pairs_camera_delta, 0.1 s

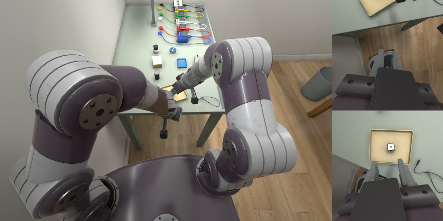R 58 -105 784, -26 14 96, 83 -48 29, 49. L 19 21 673, 12 18 98, 94 29 -17, 20. Camera 738, 0 -52 -86

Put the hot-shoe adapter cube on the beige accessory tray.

done
